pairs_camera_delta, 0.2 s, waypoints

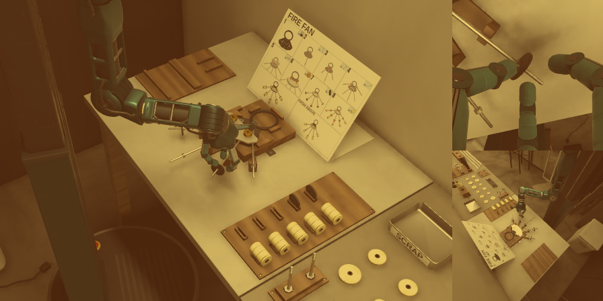R -15 29 1710, 1 68 74, -29 71 -65, 29, tips 0 -22 153, 28 16 153, -13 7 152. Base. Camera 1324, 1 -70 -71

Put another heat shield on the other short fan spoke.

position x=+36 y=+9 z=-17 rotation rx=-0.5 ry=+2.6 rz=+3.5 grip=+1 thumb thumb_x=+0 thumb_y=+1 thumb_z=+0 index index_x=-1 index_y=+0 index_z=+0 middle middle_x=+0 middle_y=+0 middle_z=+0 | base forward=+0 left=+0 turn_left=+0.0
